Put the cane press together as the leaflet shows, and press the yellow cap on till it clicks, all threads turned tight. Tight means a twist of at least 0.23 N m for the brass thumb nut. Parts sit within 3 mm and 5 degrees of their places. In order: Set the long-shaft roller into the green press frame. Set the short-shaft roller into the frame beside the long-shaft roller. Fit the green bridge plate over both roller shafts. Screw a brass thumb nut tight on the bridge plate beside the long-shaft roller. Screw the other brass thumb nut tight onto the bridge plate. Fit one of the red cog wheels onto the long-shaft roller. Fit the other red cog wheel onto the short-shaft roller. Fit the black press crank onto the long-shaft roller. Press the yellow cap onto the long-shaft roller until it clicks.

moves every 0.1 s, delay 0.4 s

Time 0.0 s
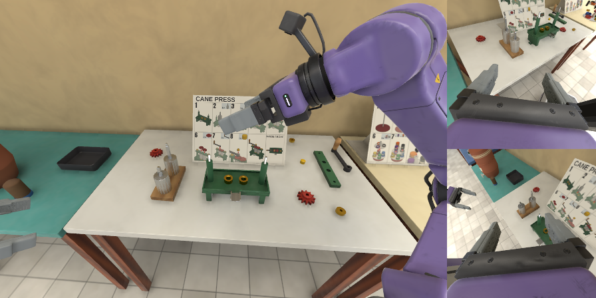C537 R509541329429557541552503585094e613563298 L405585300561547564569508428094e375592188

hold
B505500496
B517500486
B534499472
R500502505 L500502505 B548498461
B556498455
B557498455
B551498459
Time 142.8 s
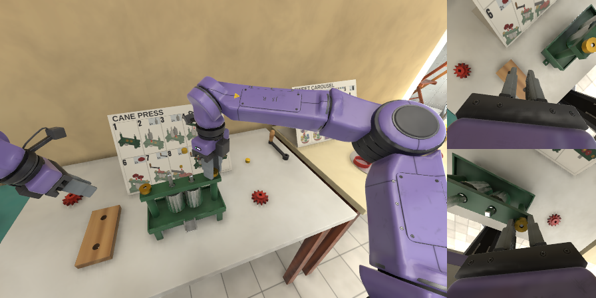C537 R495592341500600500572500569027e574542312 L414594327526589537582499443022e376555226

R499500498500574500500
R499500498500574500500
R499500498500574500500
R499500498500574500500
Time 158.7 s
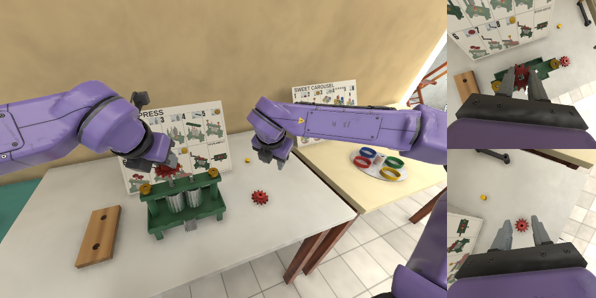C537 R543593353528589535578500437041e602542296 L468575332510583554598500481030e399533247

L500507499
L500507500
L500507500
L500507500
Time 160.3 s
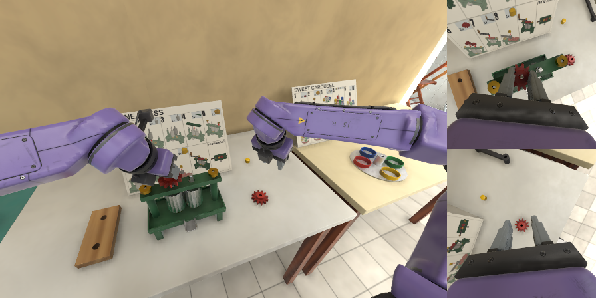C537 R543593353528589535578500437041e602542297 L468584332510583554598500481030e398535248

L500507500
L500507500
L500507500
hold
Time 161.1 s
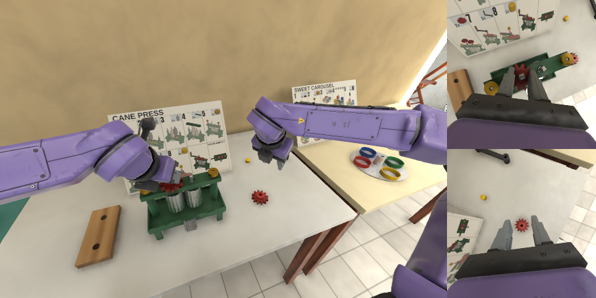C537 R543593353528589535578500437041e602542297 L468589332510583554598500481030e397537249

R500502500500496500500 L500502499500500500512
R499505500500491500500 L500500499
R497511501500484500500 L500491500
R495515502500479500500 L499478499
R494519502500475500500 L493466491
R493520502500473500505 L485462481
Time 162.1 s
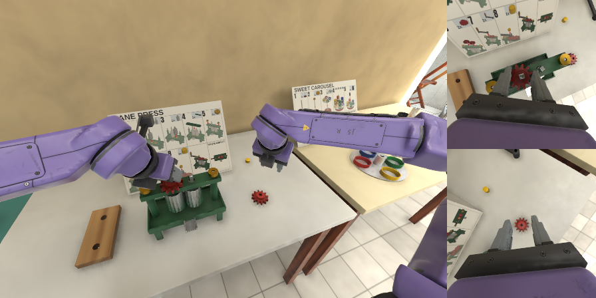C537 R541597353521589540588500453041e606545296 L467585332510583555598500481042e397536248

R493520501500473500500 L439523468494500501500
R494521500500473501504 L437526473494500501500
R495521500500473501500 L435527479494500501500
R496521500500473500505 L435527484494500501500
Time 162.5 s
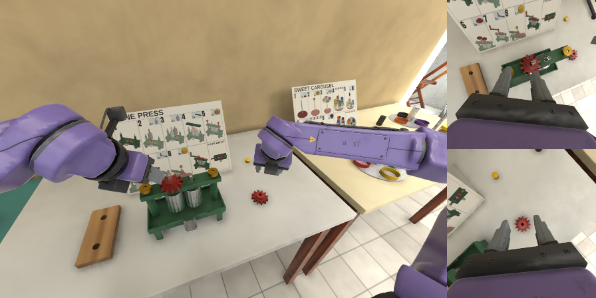C537 R539603354509589544598500480050e610551296 L457579322510583554598501481042e389537237

R497519500500476500500 L440525490494500501500
R497517500501480500500 L449522494495500501500
R498517500501486500500 L460517497
R499517499 L471512499
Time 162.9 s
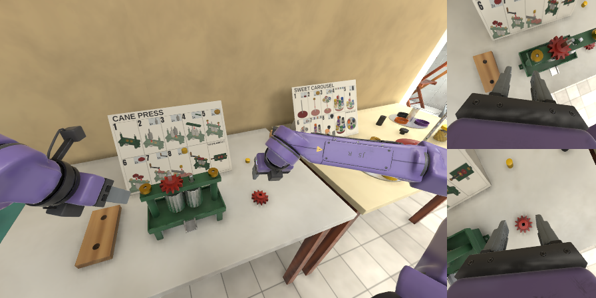C537 R537610354495589545599500512063e616560293 L437586313510586550598500481042e377550220

R500516499500496500500 L483507499
R500514499
R500511500
hold
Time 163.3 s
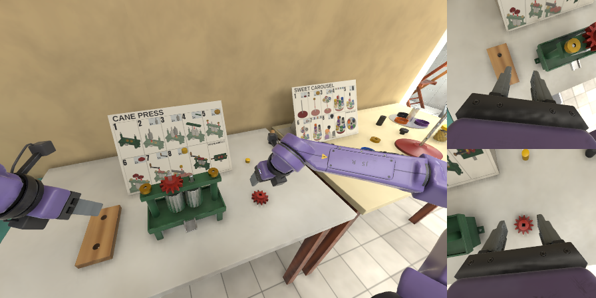C537 R536615354486589543595500531063e618564292 L423592311509588546598500481042e374556215

R500504500
hold
hold
hold
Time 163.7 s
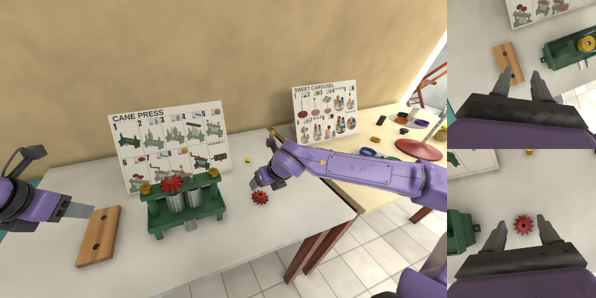C537 R536620354485589543594500534063e619566292 L418594311509589545598500481042e374558214

R500507500500500501491
R500515500500500501482
R500525500
R500529500
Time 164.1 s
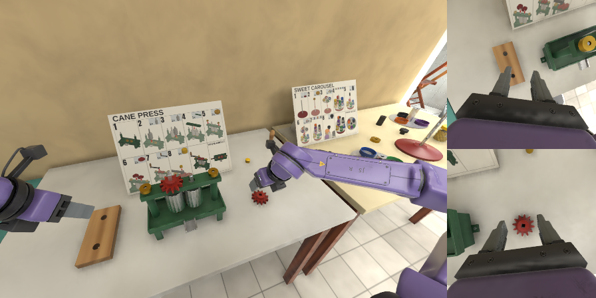C537 R536621354485589543594500534063e619566292 L418594311509589545598500481042e374558214

R500527500
R500521500
R500513500
hold
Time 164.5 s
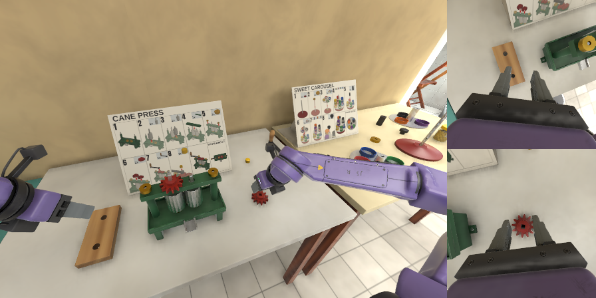C537 R536625354484589543594500534045e619567292 L418594311509589545598500481042e374558214

hold
R500501499500500500460
R500500499500500500460
R500500499500500500460
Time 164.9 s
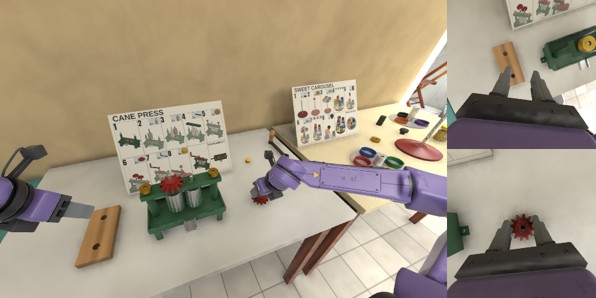C537 R536632354484589543594500534045e618568293 L418594311509589545598500481042e374558214

R500500500
hold
hold
R500492500
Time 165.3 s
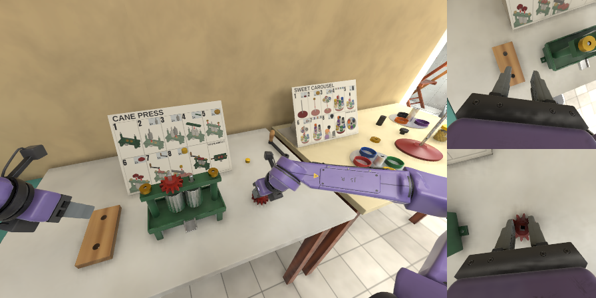C537 R536632354484589543594501534030e618568293 L418594311509589545598500481042e374558214

R500483500
R499468500
R497456499500499500500
R494443497500496500500
R490435495500492500500
R484430493501489500500
R478429491501487500500
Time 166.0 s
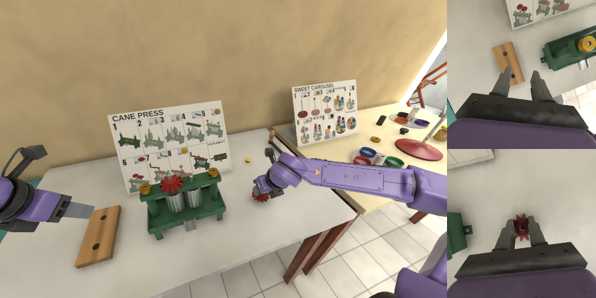C537 R536625354484589543594501534030e619567292 L418594311509589545598500481042e373558213

R470432488501486500500
R463435486500485500500 L499500500
R456441484500485500500
R450446482500485500500
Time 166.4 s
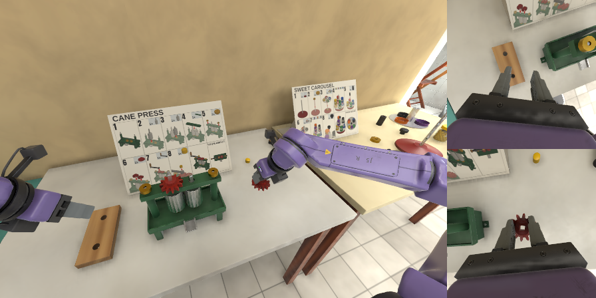C537 R532606352480589541591500542030e618561291 L418594311509589545598500481042e373558213

R443453481500485501500 L500500500
R438460480500485501500
R434468480500485501500
R431475480500485501500
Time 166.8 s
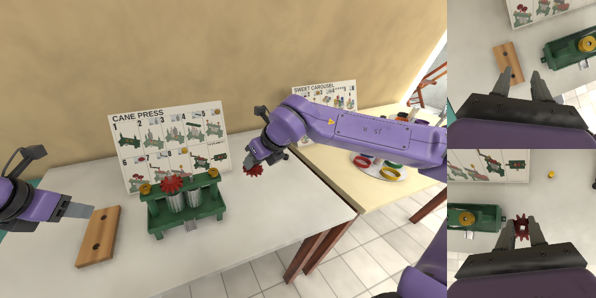C537 R521587348475589538583500555030e610549294 L418594311509589545598500481042e373558214

R429483480500486501500
R429491481500487501500
R438501484
R450509488
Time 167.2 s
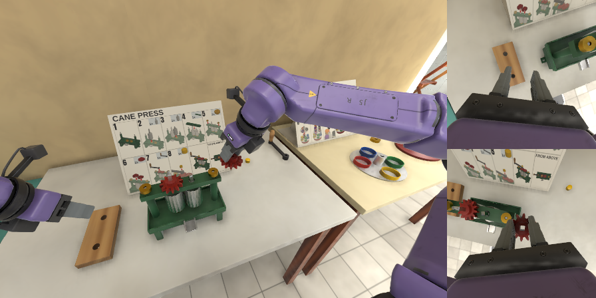C537 R502576343470589533574500567030e598538298 L418594311509589545598500481042e374558214

R468515493
R483518497
R494518499
R499515500
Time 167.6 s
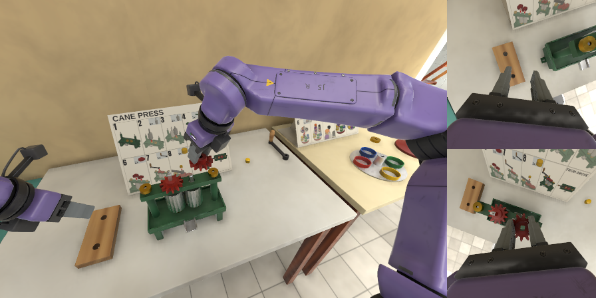C537 R483575337466589530566500575030e583533302 L418594311509589545598500481042e374558214

R500510500
R500506500
hold
hold
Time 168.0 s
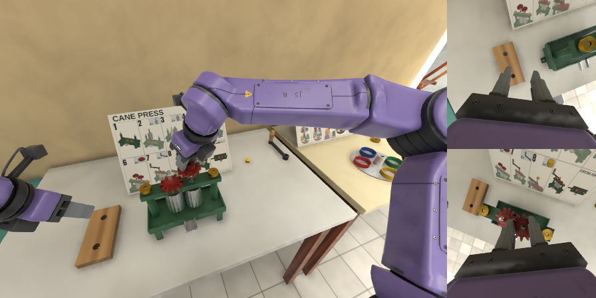C537 R478580337465589530566501575030e580533304 L418594311509589545598500481042e374558214

R501500500
hold
hold
R500501500
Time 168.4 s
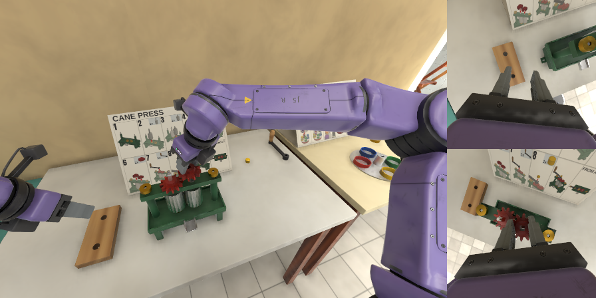C537 R478582337465589530566501575030e580534305 L418594311509589545598500481042e374558214

R501502500
R501505500
R501506500
R500506500
R500506500
R500506499
R500506499
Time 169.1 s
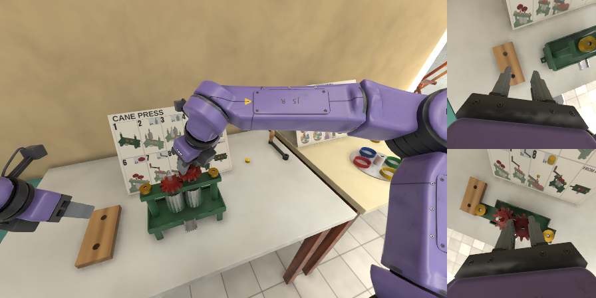C537 R479583337465589530566501575030e580534305 L418594311509589545598500481042e374558214

R501507500
R500507500
R500507500
R500506500
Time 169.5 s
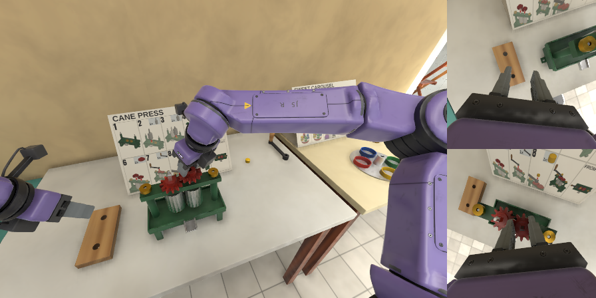C537 R478585337465589530566501575030e580535305 L418594311509589545598500481042e374558214

R501506500
R501506500
R501506500
hold
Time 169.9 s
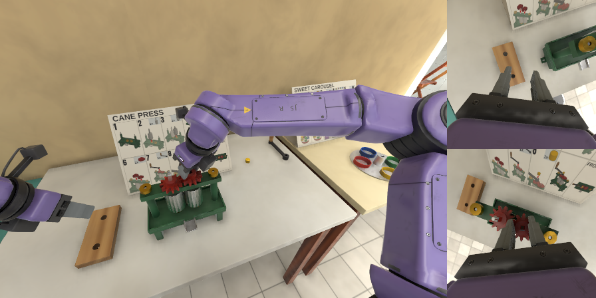C537 R478587337465589530566501575030e580536306 L418594311509589545598500481042e374558214

hold
hold
R500499500
hold
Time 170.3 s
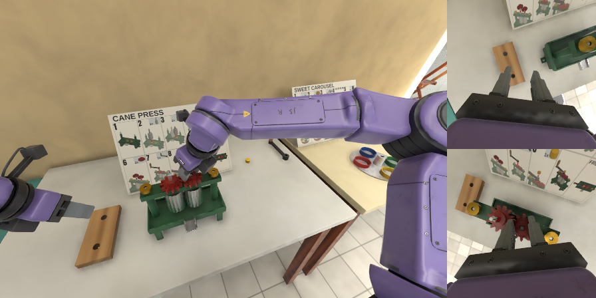C537 R479589337465589530566501575030e581536306 L418594311509589545598500481042e374558214

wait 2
R500500500500500500510
hold
R501500500
R501493500
R503483502
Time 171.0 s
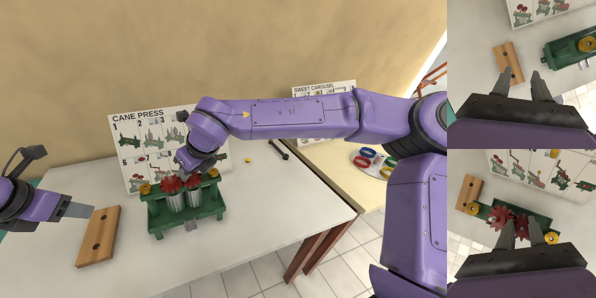C537 R478589337465589530566501575040e580536306 L418594311509589545598500481042e374558214

R513476513
R527475527
R541482540
R550490548
R554499551500500499500
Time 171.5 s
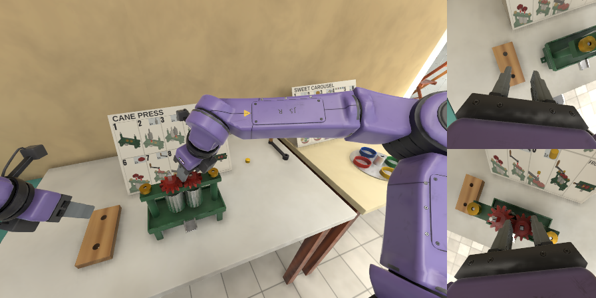C537 R479587337465589530566501575040e581535306 L418594311509589545598500481042e374558214

R554504551
R554509551501502500500
R555512551502505501500
R556514552503509502500
